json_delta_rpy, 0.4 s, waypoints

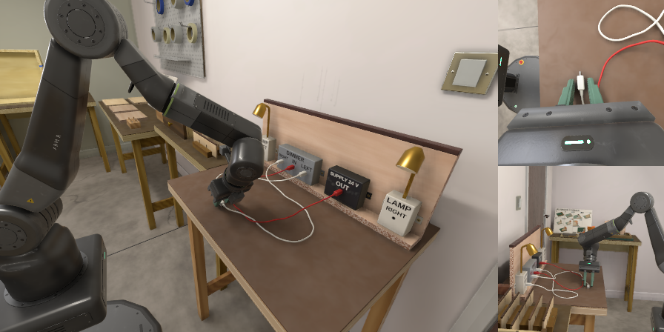R 514 -40 17, -7 57 -82, 99 12 0, 25. Base. Camera 296 -590 425, 44 78 -44, 88 -48 3

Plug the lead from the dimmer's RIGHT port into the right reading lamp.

{"arm": {"position": {"x": 0.4, "y": 0.5, "z": 3.3}, "rotation": {"roll": -0.1, "pitch": -0.1, "yaw": 0.0}, "grip": 0.00}}
